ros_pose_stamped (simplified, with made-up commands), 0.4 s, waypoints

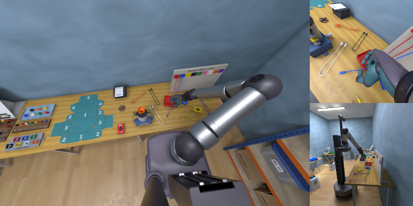R 442 -59 119, -26 24 -94, 90 42 -14, 10, tips 17 29 106, 18 65 107, 7 44 74, -10 40 66, -21 39 59. Base. Camera 9 145 901, 51 -5 -86, -10 -99 0
pose: {position: {x: 0.4416, y: -0.0593, z: 0.1185}, orientation: {x: -0.538, y: -0.824, z: -0.031, w: 0.176}}
gripper: {position: 0.0102}
thumb: {thumb_x: 0.0173, thumb_y: 0.0292, thumb_z: 0.1062}
index: {index_x: 0.0175, index_y: 0.0651, index_z: 0.1074}
middle: {middle_x: 0.0066, middle_y: 0.0437, middle_z: 0.0743}
ring: {ring_x: -0.0096, ring_y: 0.0402, ring_z: 0.0657}
little: {little_x: -0.0213, little_y: 0.0394, little_z: 0.0592}
base: {forward: 0.0000, left: 0.0000, turn_left: 0.000}

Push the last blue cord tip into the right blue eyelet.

pose: {position: {x: 0.4289, y: -0.0395, z: 0.0470}, orientation: {x: -0.288, y: -0.943, z: -0.048, w: 0.158}}
gripper: {position: 0.0105}
thumb: {thumb_x: 0.0173, thumb_y: 0.0294, thumb_z: 0.1062}
index: {index_x: 0.0170, index_y: 0.0653, index_z: 0.1074}
middle: {middle_x: 0.0066, middle_y: 0.0437, middle_z: 0.0745}
ring: {ring_x: -0.0096, ring_y: 0.0404, ring_z: 0.0654}
little: {little_x: -0.0211, little_y: 0.0391, little_z: 0.0597}
base: {forward: 0.0001, left: 0.0000, turn_left: 0.000}
